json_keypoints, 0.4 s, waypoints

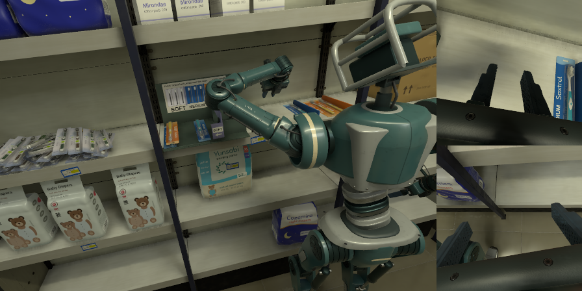R 222 -356 791, 60 23 -77, 35 -94 0, 110. L 464 223 1260, 68 9 -73, 14 -99 1, 34. Base. Camera -589 492 1595, 88 -1 -48, -6 -99 -9
{"right": {"points": [150.2, -383.3, 883.3, 199.8, -295.2, 791.6, 245.2, -417.0, 791.3]}, "left": {"points": [381.8, 212.7, 1346.9, 467.5, 196.3, 1260.2, 460.1, 249.8, 1259.6]}, "base": [0.0, 0.0, 0.000]}

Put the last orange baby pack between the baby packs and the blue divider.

{"right": {"points": [150.3, -383.3, 883.3, 199.9, -295.2, 791.6, 245.3, -417.1, 791.3]}, "left": {"points": [348.5, 353.7, 1370.7, 432.8, 338.0, 1282.5, 425.2, 391.4, 1282.3]}, "base": [0.0, -0.1, 0.000]}
